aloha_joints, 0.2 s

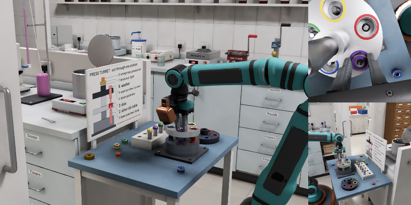R joints -9 -24 123 -8 82 -79, 406 27 938, 0 -14 -99, -100 0 0, 29. Camera -548 1196 1442, 67 -70 -26, -72 -69 1
[-0.165, -0.417, 2.146, -0.138, 1.436, -1.386, 0.26]

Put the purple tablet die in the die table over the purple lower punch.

[-0.164, -0.417, 2.146, -0.138, 1.437, -1.388, 0.39]
